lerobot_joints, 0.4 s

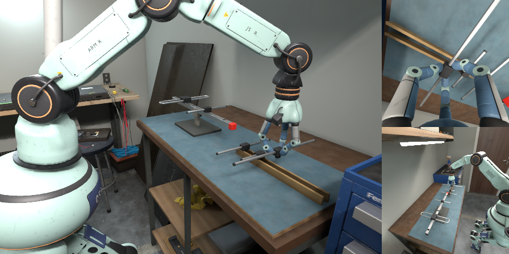R joints 10 37 73 2 61 -120, 573 -107 96, 0 0 -100, -32 95 0, 23, tips 0 -13 145, 20 11 145, -19 11 146. Torso joints 230. Base. Camera 215 -677 396, 17 92 -35, 98 -18 0
{"j1.pos": 10.4, "j2.pos": 37.0, "j3.pos": 72.7, "j4.pos": 2.1, "j5.pos": 61.0, "j6.pos": -119.9, "grip.pos": 16, "thumb_x.pos": 0.0, "thumb_y.pos": -13.1, "thumb_z.pos": 145.0, "index_x.pos": 20.3, "index_y.pos": 11.1, "index_z.pos": 145.2, "middle_x.pos": -19.3, "middle_y.pos": 10.9, "middle_z.pos": 145.6, "t1.pos": 230.4, "forward.pos": 0.0, "left.pos": 0.0, "turn_left.pos": 0.0}

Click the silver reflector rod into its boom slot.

{"j1.pos": 4.1, "j2.pos": 29.1, "j3.pos": 77.5, "j4.pos": 1.0, "j5.pos": 64.1, "j6.pos": -113.1, "grip.pos": 6, "thumb_x.pos": 0.0, "thumb_y.pos": 11.2, "thumb_z.pos": 129.3, "index_x.pos": -11.6, "index_y.pos": -6.9, "index_z.pos": 124.1, "middle_x.pos": 13.0, "middle_y.pos": -7.6, "middle_z.pos": 122.4, "t1.pos": 230.4, "forward.pos": 0.0, "left.pos": 0.0, "turn_left.pos": 0.0}
